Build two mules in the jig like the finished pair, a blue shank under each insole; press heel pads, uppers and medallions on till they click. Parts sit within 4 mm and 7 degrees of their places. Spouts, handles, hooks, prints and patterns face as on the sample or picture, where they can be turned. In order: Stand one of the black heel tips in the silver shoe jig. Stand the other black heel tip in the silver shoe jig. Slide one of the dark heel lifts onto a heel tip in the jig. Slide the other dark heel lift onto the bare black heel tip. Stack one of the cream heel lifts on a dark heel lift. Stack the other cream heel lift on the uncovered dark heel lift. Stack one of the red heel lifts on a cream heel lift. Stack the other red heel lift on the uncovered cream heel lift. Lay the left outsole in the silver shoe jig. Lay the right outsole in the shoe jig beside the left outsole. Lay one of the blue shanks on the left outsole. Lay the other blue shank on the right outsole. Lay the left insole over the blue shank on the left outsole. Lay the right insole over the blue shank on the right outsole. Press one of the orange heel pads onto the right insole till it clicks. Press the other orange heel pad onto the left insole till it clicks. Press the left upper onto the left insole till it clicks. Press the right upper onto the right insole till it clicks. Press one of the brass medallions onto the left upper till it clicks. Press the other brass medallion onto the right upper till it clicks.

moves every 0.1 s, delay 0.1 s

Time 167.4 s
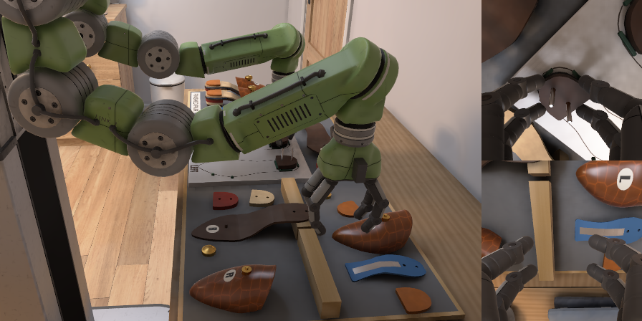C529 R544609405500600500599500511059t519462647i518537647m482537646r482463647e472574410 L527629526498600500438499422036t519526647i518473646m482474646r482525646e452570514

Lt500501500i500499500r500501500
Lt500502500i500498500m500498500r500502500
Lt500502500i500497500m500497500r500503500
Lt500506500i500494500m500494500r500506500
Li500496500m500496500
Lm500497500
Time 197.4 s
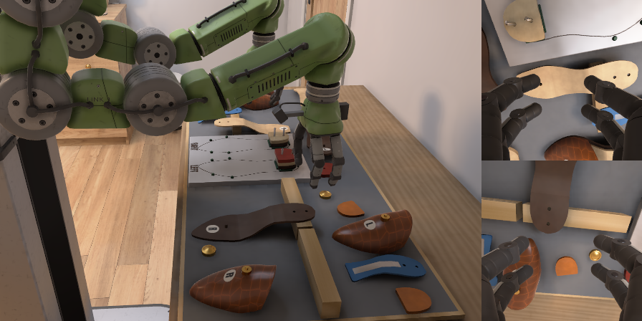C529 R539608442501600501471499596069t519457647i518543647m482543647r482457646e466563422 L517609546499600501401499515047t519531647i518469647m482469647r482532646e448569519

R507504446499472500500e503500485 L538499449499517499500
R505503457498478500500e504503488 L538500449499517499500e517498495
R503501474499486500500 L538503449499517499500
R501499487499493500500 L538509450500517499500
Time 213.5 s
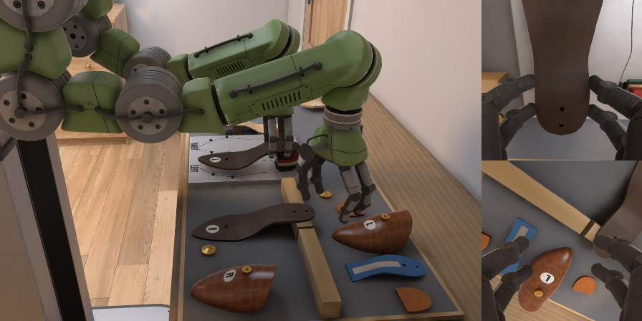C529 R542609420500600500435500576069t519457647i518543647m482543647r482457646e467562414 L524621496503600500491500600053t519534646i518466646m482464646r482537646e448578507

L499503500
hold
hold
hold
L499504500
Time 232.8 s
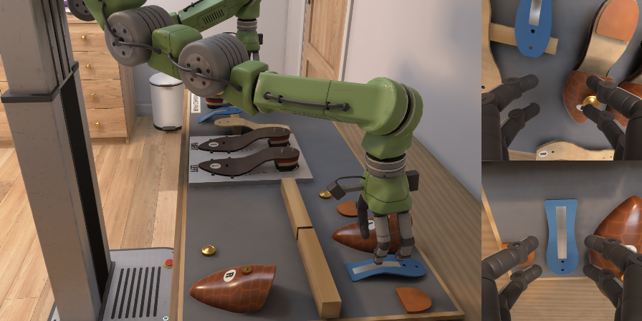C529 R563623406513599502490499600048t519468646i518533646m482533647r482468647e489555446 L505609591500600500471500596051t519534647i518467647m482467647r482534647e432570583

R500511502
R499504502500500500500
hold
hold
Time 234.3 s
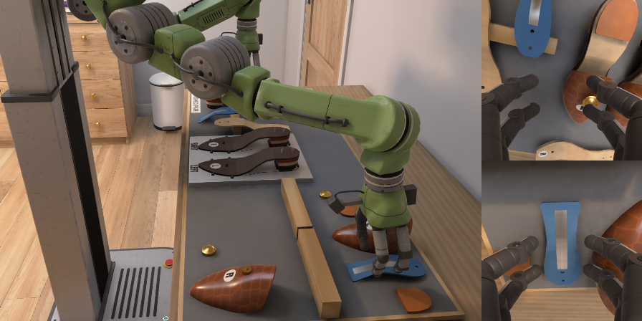C529 R564629407513599502491499600048t519468646i518533646m482533647r482468647e490557446 L505609591500600500471500596051t519534647i518467647m482467647r482534647e432570583

R500507501
R499503501
hold
hold
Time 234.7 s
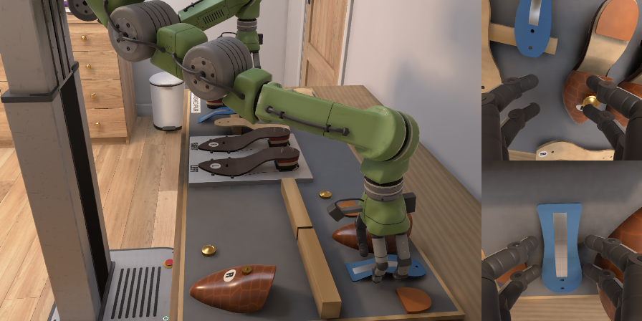C529 R564632407513599502491499600048t519468646i518533646m482533647r482468647e491557446 L505609591500600500471500596051t519534647i518467647m482467647r482534647e432570583

hold
Rt500502500i500497500m500497500r500503500
Rt500508500i500492500m500492500r500508500
Rt500512500i500488500m500488500r500512500
Rt500512500i500488500m500496500r500504500
Rt499500500i500499500
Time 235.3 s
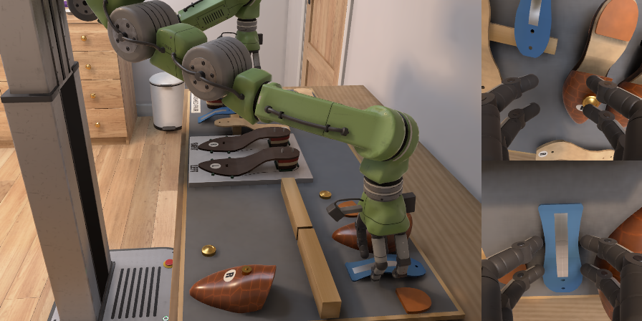C529 R564632407514599502491499600036t519474647i518527647m482529647r482472647e490557446 L505609591500600500471500596051t519534647i518467647m482467647r482534647e432570583

Rt500502498i500494497m500492497r500508497
Rt500507498i500488497m500486497r500513497
Rt500509498i500487497m500486497r500514497
Rt500508498i500488497m500485496r500516496
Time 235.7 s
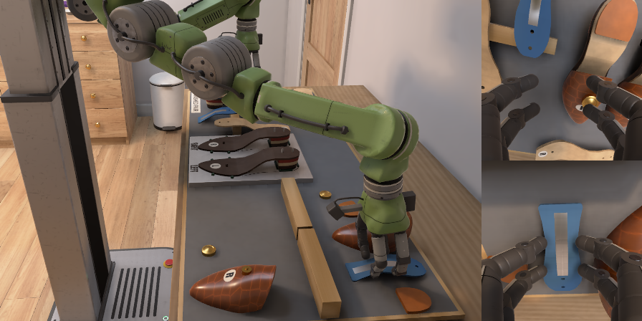C529 R564631407514599502491500600028t518479646i518522646m482526646r482474646e491557446 L505609591500600500471500596051t519534647i518467647m482467647r482534647e432570583

Rt500507498i500487496m500484495r500517495
Rt500508497i500486495m500483494r500518494
Ri500485495
R498500501
R498496501
R499488501
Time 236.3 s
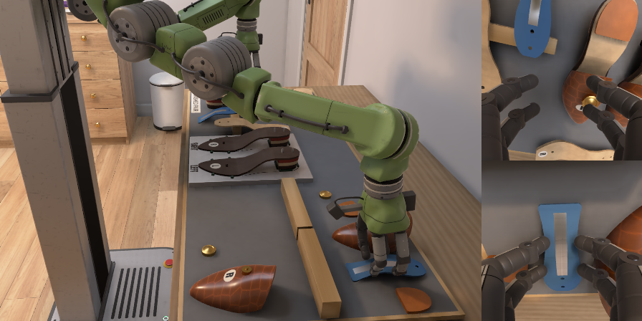C529 R564631407514599502491500600025t518480646i518522646m482525647r482474647e490557446 L505609591500600500471500596051t519534647i518467647m482467647r482534647e432570583

R499477503
R497468511499500499500
R494464522
R491466538500500498500
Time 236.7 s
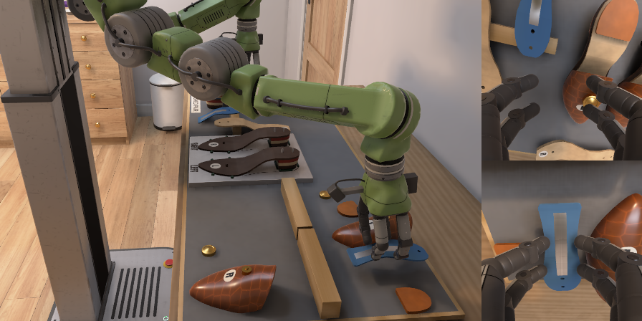C529 R564622409515599501491500600025t518480646i518521646m482525647r482474647e489557448 L505609591500600500471500596051t519534647i518467647m482467647r482534647e432570583

R490472552501500497500
R487483560501500497500
R487490563501500497500
R485496565501500497500
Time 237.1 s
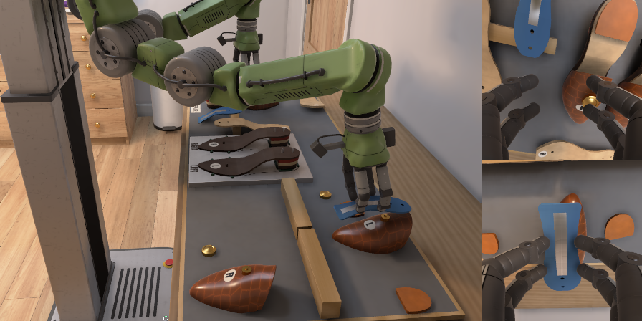C529 R559612430519598501491501600025t518480646i518521646m482525647r482474647e480565459 L505609591500600500471500596051t519534647i518467647m482467647r482534647e432570583

R484499564501500496500
R482500563501500496500
R481500563502499497500
R479501563502499497500
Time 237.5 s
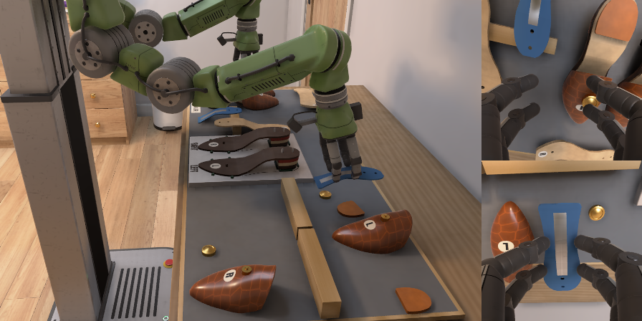C529 R553611456525597501491501600025t518480646i518521646m482525647r482474647e468574472 L505609591500600500471500596051t519534647i518467647m482467647r482534647e432570583

R476501561501500497500
R469501557501500496500
R462501551501500496500
R453502544501500497500
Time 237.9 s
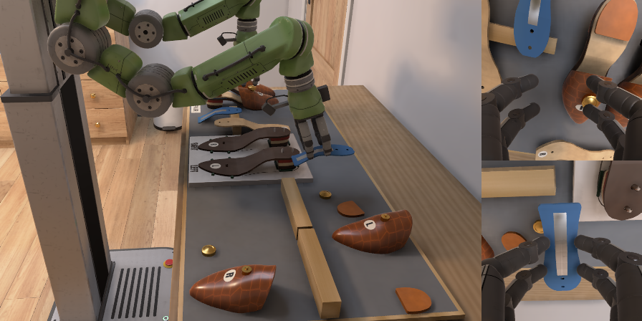C529 R542612480530595502491500600025t518480646i518521646m482525647r482474647e454580482 L505609591500600500471500596051t519534647i518467647m482467647r482534647e432570583

R448504536501500497500
R448512527501500497500
R454518520501499497500
R468518512
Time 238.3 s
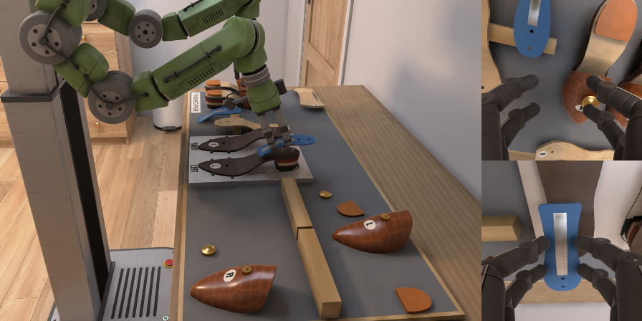C529 R521615493535594503492500600025t518480646i518521646m482525647r482474647e432585484 L505609591500600500471500596051t519534647i518467647m482467647r482534647e432570583

R483513506501500500500
R493507502
hold
hold
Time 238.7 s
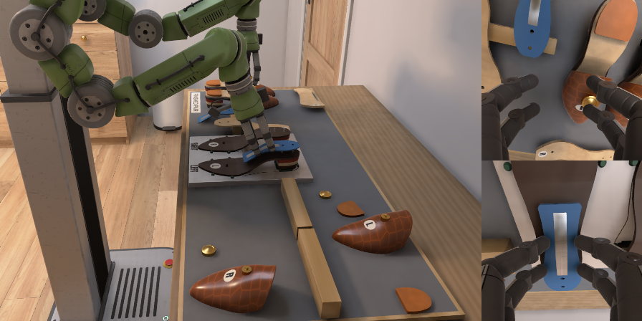C529 R515619496536593503491500600025t518480646i518521646m482525647r482474647e421587482 L505609591500600500471500596051t519534647i518467647m482467647r482534647e432570583

hold
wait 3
R500500499
hold
R499500499
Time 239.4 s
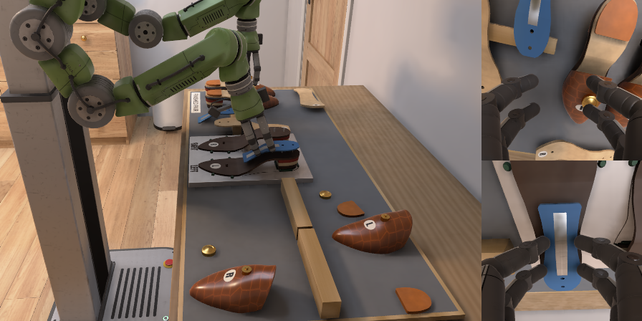C529 R515619496536593503491500600025t518480646i518521646m482525647r482474647e421587482 L505609591500600500471500596051t519534647i518467647m482467647r482534647e432570583

hold
hold
R498500500501500500500
R498501500
R499503500
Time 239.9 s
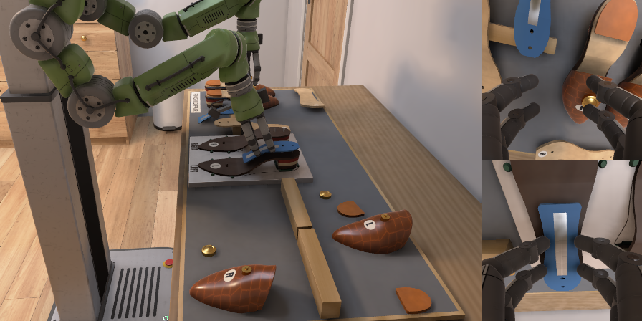C529 R515620496535593504491499600025t518480646i518521646m482525647r482474647e421587483 L505609591500600500471500596051t519534647i518467647m482467647r482534647e432570583

R499504500
R499504500
R499503500
hold
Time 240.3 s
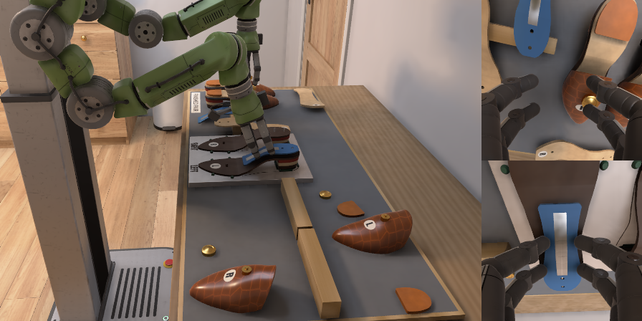C529 R515621495536593504491499600025t518480646i518521646m482525647r482474647e420588482 L505609591500600500471500596051t519534647i518467647m482467647r482534647e432570583

hold
hold
R499502499
R499504499m500483495r500518495
R499504500t500503498i500491497m500488496r500513496
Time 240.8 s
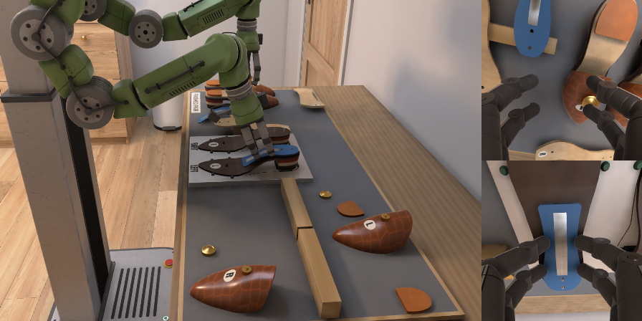C529 R515622495535593504491499600025t518480646i518521646m482525647r482474647e420588482 L505609591500600500471500596051t519534647i518467647m482467647r482534647e432570583

R499502500t500495500i500502500m500498499r500502499
Rt500489501i500509501m500506500r500495500
Rt500488502i500511501m500508501r500494500
Rt500492501m500508501r500493500
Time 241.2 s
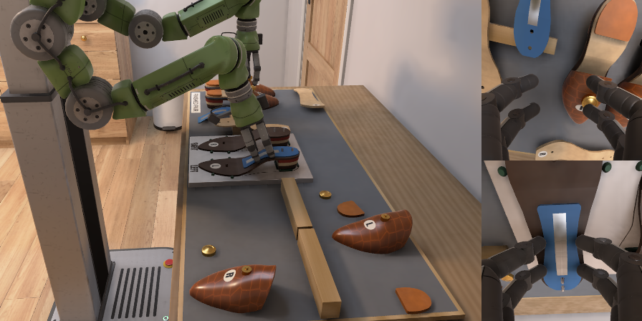C529 R515623495536593504491499600031t518476646i518523646m482525646r482474646e420588482 L505609591500600500471500596051t519534647i518467647m482467647r482534647e432570583

Ri500506500m500504500r500494500
Rt500497500r500495500 L499499499
R500496500t500493500i500505500m500504500r500494500 L496499496500501500500
R500489499t500492500r500497500 L492501491500503500500
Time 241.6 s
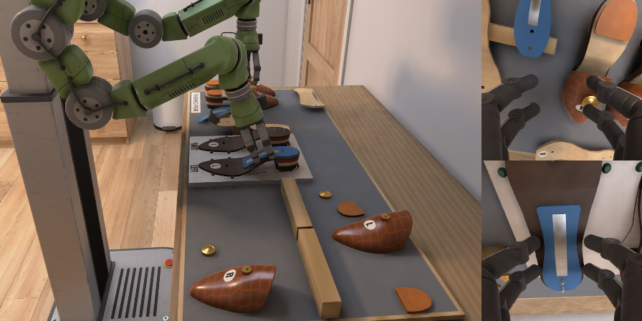C529 R515623495535593504491499600048t518468647i518532647m482532647r482466647e420588482 L505609591500600500471500596051t519534647i518467647m482467647r482534647e432570583

R504476497500498501500t500496500m500503500 L482508480500507500500
R509467493500496501500t501500500 L473516471500511499500
R520466482500491502500t500502500 L470524468500512499500
R528472471499486504500 L474528471500511500500
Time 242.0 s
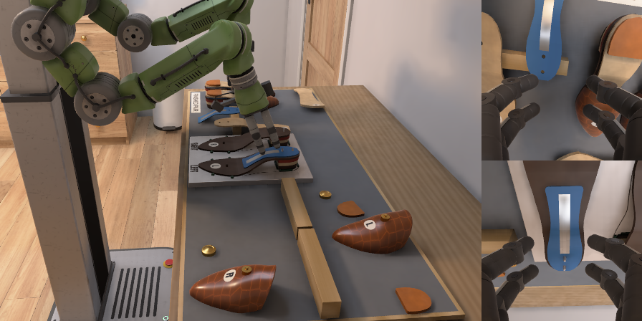C529 R518613493534594506487499599057t519463647i518536647m482536647r482464646e425586483 L497614582501600500483500598051t519534647i518467647m482467647r482534647e425573582

R532483459499482505500 L484524481500507501500
R530493450498479505500 L493516492
R520498443497478505500 L498507498499501500500
R507499441497479505500
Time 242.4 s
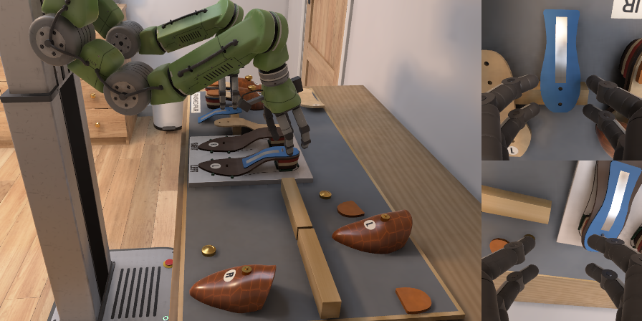C529 R530607476525596512461498592056t518464647i518536647m482536647r482464646e443579482 L491622575500600500491500600051t519534647i518467647m482467647r482534647e417578582

R491499442496479504500
R479499444496479504500
R470500448495478504500
R464500451495478504500
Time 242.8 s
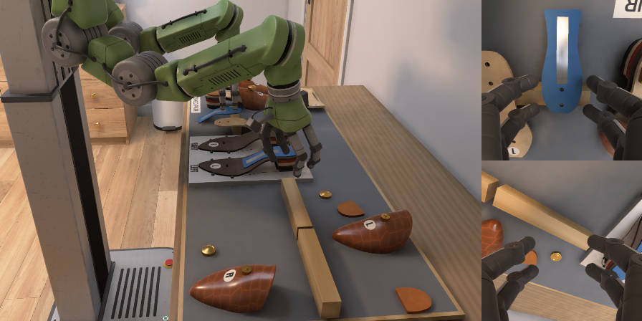C529 R526607452514598514436498577056t518464647i518536647m482536647r482464646e451572474 L491622575501600500492500600051t519534647i518467647m482467647r482534647e416578582

R459501456494478503500e489490494 L500500501
R455502460494479503500e486497497
R451502465494479503500e484502500
R447503469494478504500e481503504
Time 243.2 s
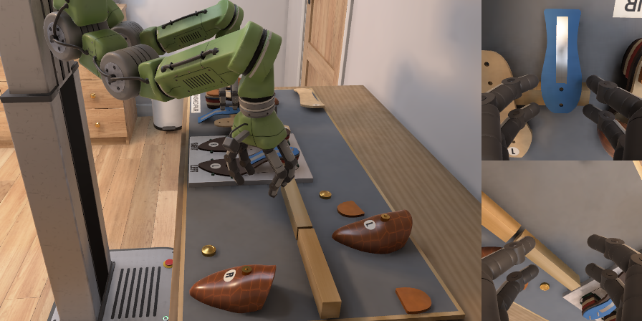C529 R509608433507599511416500554056t518464647i518536647m482536647r482464646e447567471 L491623575501600500492500600051t519534647i518467647m482467647r482534647e416578582

R444503475494478503500e479504509
R444502479494479503500e478505513
R448502485494481502500e480506515
R456502490495484502500e483504515
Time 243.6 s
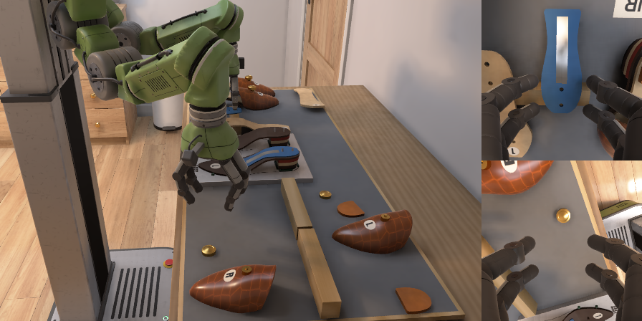C529 R487609422502600504404501527056t518464647i518536647m482536647r482464646e438569474 L491623575501600500492500600051t519534647i518467647m482467647r482534647e416578582

R470501495497489502500e489502511
R484500498498494501500
R494501499
R498501500
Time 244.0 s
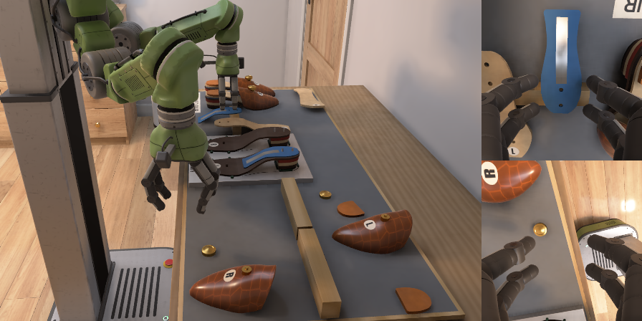C529 R476609420501600501401501513056t518464647i518536647m482536647r482464646e433570479 L491623575501600500492500600051t519534647i518467647m482467647r482534647e417579582

hold
hold
L499506500
L499511500500499500500
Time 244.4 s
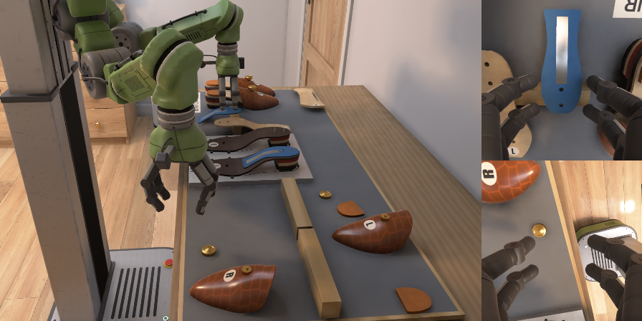C529 R476609420500600500401500513056t518464647i518536647m482536647r482464646e433570479 L491623575501600500492500600051t519534647i518467647m482467647r482534647e417579582

L500512499
L500508500
L499504500500500500500
hold
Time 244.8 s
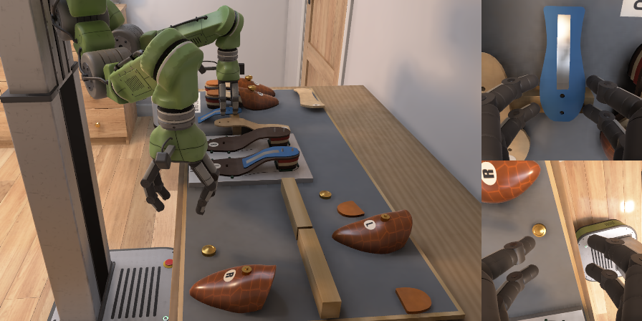C529 R476609420500600500401500513056t518464647i518536647m482536647r482464646e433570479 L491627575501600500491500600051t519534647i518467647m482467647r482534647e416581582

hold
Lt500494500i500506500m500506500r500494500
Lt500488500i500511500m500511500r500489500
Lt500488500i500512500m500512500r500488500
Lt500498499i500503499m500503499r500498499
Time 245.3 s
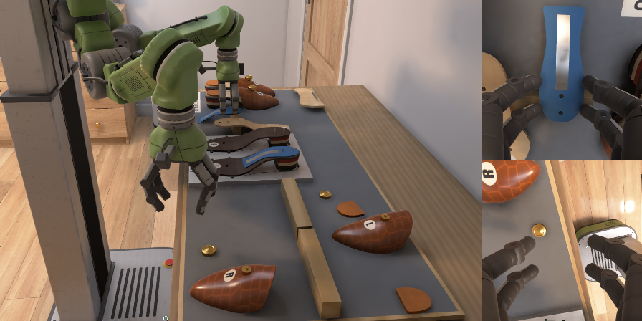C529 R476609420500600500401500513056t518464647i518536647m482536647r482464646e433570479 L491627574501600500491500600040t519527647i518472647m482472647r482528647e416581582

Lt500492497i500512497m500511497r500490497
Lt500493497i500513496m500512496r500488496
Lt500492498i500514497m500514497r500486497
Lt500491498i500515496m500515496r500485496
Lt500490497i500517495m500516495r500483495
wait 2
L499500501
L500496499
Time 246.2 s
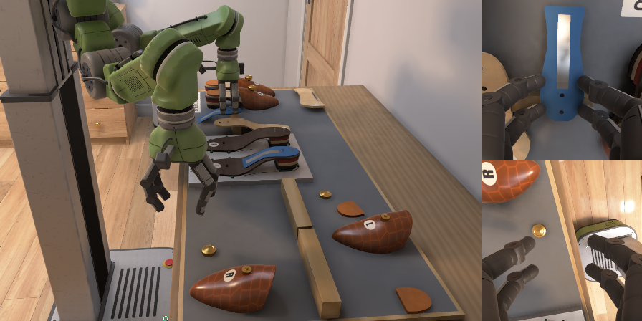C529 R476609420500600500401500513056t518464647i518536647m482536647r482464646e433570479 L491627574501600500491500600033t519524646i518474647m482474647r482527646e416580582

L505487492
L512478482
L521473467
L529473455
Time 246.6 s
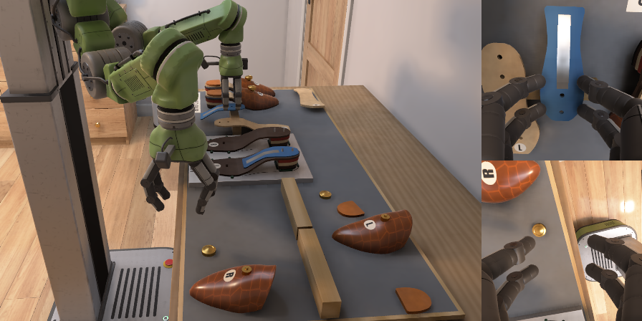C529 R476609420500600500401500513056t518464647i518536647m482536647r482464646e433570479 L495621569500600500491500600033t519524646i518474647m482474647r482527646e420578582

L533479448
Re500499500 L535488445e545490478
L535497445500499499500
L535502446
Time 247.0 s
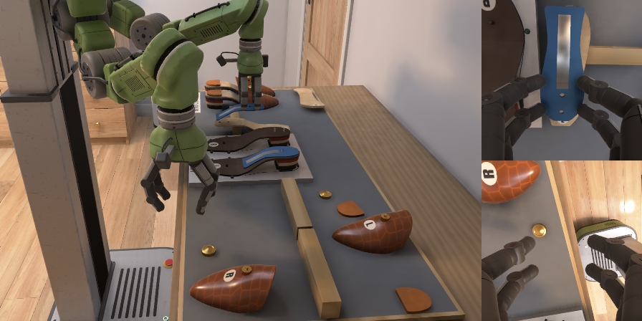C529 R476609420500600500401500513056t518464647i518536647m482536647r482464646e433570479 L509614548500600501491499600033t519524646i518474647m482474647r482527646e437571576

L532505451
L527507458
L517506472
L509503486
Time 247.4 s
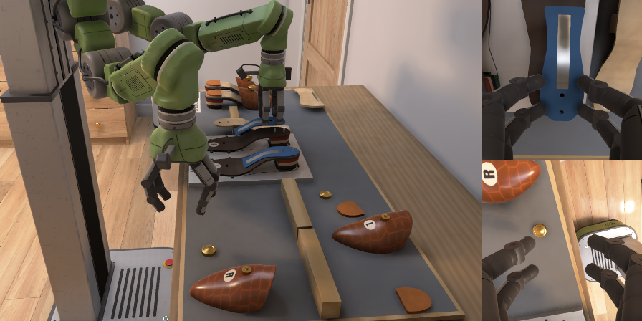C529 R476609420500600500401500513056t518464647i518536647m482536647r482464646e433570479 L522616528500600502490498599033t519524646i518474647m482474647r482527646e454568564

L503501496
L500500500
L499500501499500499500
hold
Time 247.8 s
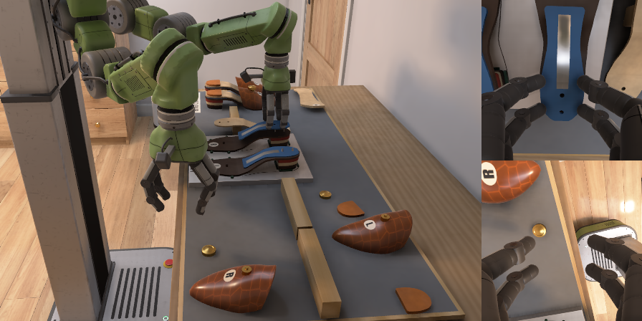C529 R476609420500600500401500513056t518464647i518536647m482536647r482464646e433570479 L523617526501600501490499599033t519524646i518474647m482474647r482527646e456568562

hold
L499501501500500499500
L499503501501500498500
L499504501
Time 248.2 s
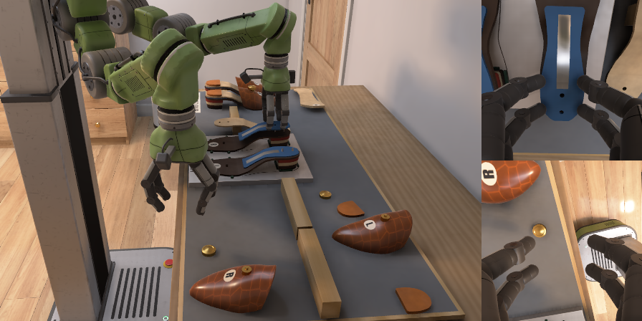C529 R476610420500600500401500513056t518464647i518536647m482536647r482464646e433570479 L523617526502600501490500599033t519524646i518474647m482474647r482527646e456569562

L499504501
L499504501
L499504501
hold
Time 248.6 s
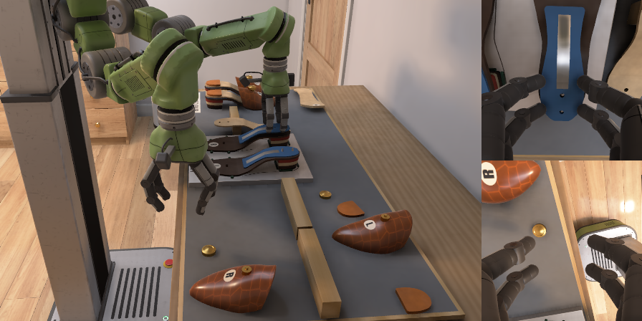C529 R476609420500600500401500513056t518464647i518536647m482536647r482464646e433570479 L523619526503600501490499599033t519524646i518474647m482474647r482527646e455570562

hold
hold
L499502501
L499504501i500516495
L499504501t500495498i500511497m500510497r500489497
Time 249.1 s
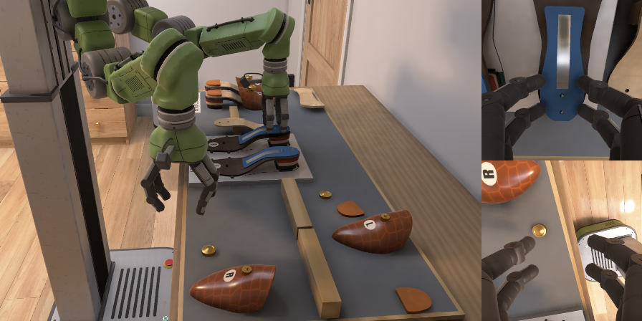C529 R476609420500600500401500513056t518464647i518536647m482536647r482464646e433570479 L523620526503600501490499599033t519524646i518474647m482474647r482527646e455570562

L499502501t500503500i500500499m500500499r500499499
Lt500509500i500493500m500493500r500506500
Lt500510500i500492500m500492500r500507500
Lt500508501i500491501
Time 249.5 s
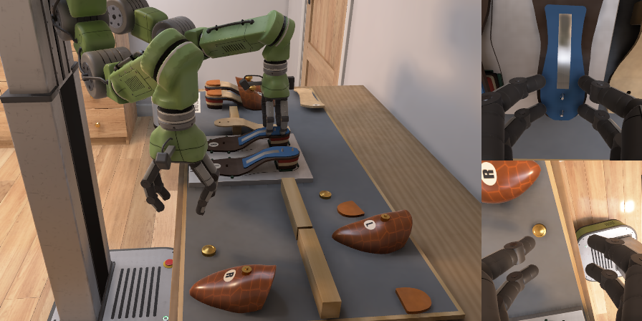C529 R476609420500600500401500513056t518464647i518536647m482536647r482464646e433570479 L523621526502600501490499599036t519526646i518474646m482474646r482528646e455571562

Lt500503500i500496500r500503500
R500499501 Lt500502500i500496500m500497500r500503500
R503499501500499500500 L499495501t500507500i500492500m500492500r500508500
R508499501500497500500 L499489501m500492500r500508500
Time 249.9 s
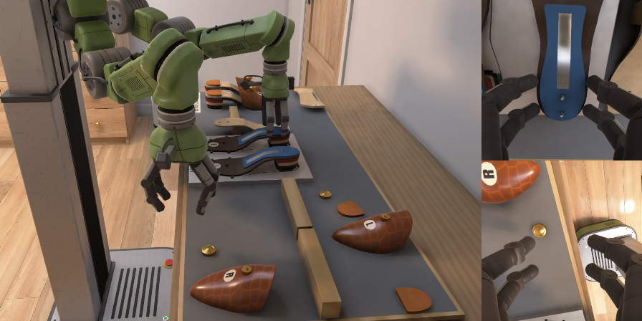C529 R476609420500600500401500513056t518464647i518536647m482536647r482464646e433570479 L523621526503600501490499599052t519534646i518466646m482467646r482534646e455571562

R522499501499492500500 L501483506500498500500t500506500
R536499503499488500500 L503481513500495501500
R549499510500484500500 L508487526499489502500
R554499519500482500500 L512494539499483502500
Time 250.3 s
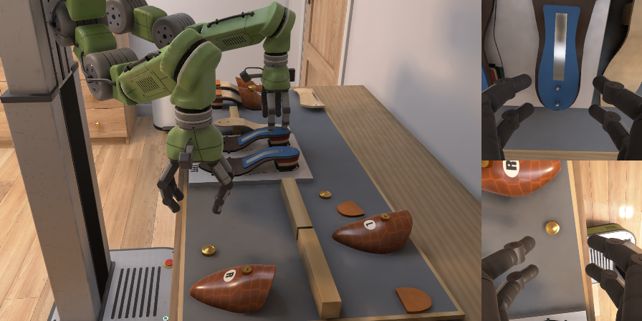C529 R485610420500600500400500503056t518464647i518536647m482536647r482464646e437570475 L524615529502600501487499599066t519541646i518459647m482459646r482541646e456568563

R554499529499481499500 L516499551499478502500
R549498538499481498500 L518499557499476503500
R542498546500481498500 L518499560499474503500
R535498552500481499500 L518499560499474502500
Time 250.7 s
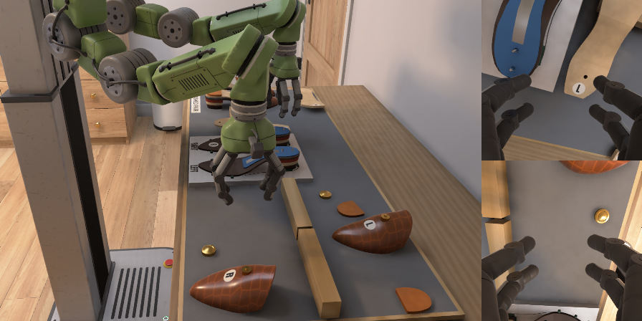C529 R505610428499600499402499480056t518464647i518536647m482536647r482464646e446569473 L529614544499600500463500593067t519542646i518459647m482459646r482541646e459565570

R526499557500480499500 L517500559499475502500
R520499560500480499500 L517500559498475502500
R513499561500481499500 L517500558498475502500
R509499563501481499500 L518501559498474501500
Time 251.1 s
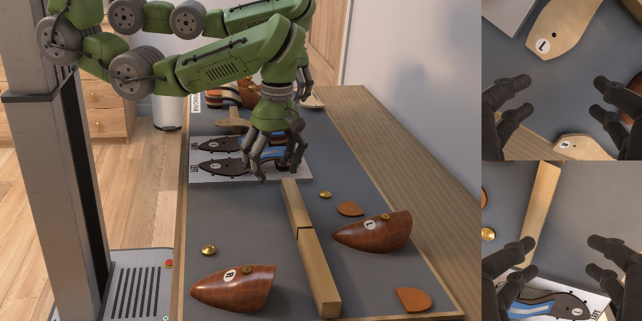C529 R519610453500600498413499451056t518464647i518536647m482536647r482464646e449569477 L538614572495600496429499570067t519542646i518459647m482459646r482541646e464562579

R504500563501481499500 L518505559498475501500
R501500563501480499500 L518509558498475500500
R497502563500480500500 L517514558498475500500
R494505563501480500500 L517516558498474500500
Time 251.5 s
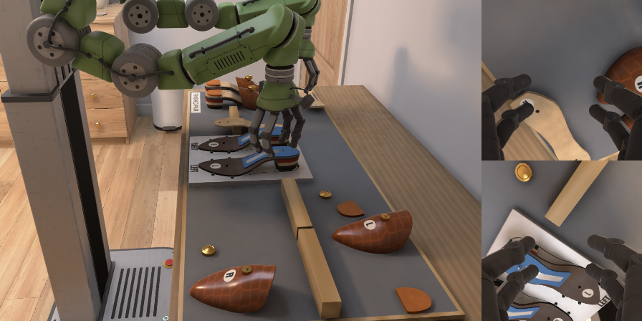C529 R522610479501600498430500429056t518464647i518536647m482536647r482464646e447570483 L545617596495599490408500540067t519542646i518459647m482459646r482541646e472559590

R490508562501481500500 L518517558498474500500
R487510561501481499500 L518516557498475499500
R483512560501481499500 L515514551498478499500
R479513559501481500500 L513511542499482499500
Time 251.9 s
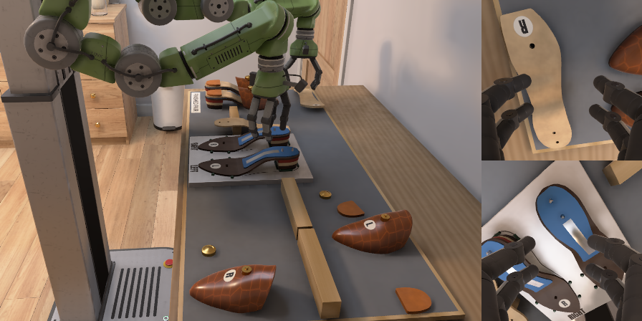C529 R518613505502600498452499412056t518464647i518536647m482536647r482464646e445572488 L553624621498599484400499504067t519542646i518459647m482459646r482541646e481555604

R475513557501481500500 L509506527500488498500
R472513555501480500500 L504502513500494498500
R469512554501480500500 L501500503501498499500
R467510551501481500500
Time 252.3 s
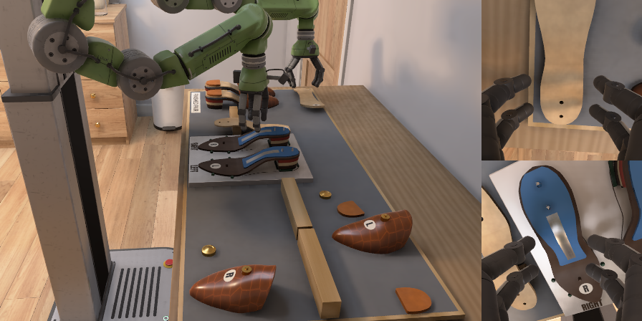C529 R509618530503600498479499402056t518464647i518536647m482536647r482464646e443575492 L557627634502598482401499485067t519542646i518459647m482459646r482541646e486551613

R468507545501483500500
R472505537501486500500
R481503524501491500500
R490502512501495500500
